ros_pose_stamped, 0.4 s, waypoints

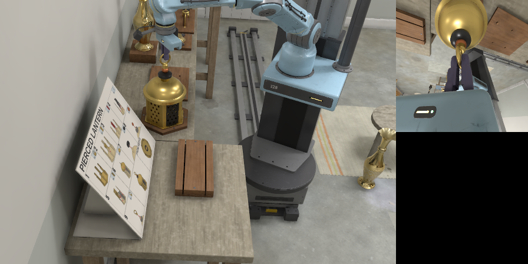R 565 -365 274, 0 0 -100, -54 -84 0, 5. Base. Camera 1686 245 986, -71 -30 -63, -43 90 6
pose: {position: {x: 0.5649, y: -0.3647, z: 0.2742}, orientation: {x: -0.960, y: 0.279, z: 0.002, w: 0.001}}
gripper: {position: 0.0051}
base: {forward: 0.0000, left: 0.0000, turn_left: 0.000}

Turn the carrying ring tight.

pose: {position: {x: 0.5641, y: -0.3629, z: 0.2742}, orientation: {x: -0.822, y: 0.570, z: 0.002, w: 0.003}}
gripper: {position: 0.0000}
base: {forward: -0.0001, left: -0.0001, turn_left: 0.000}
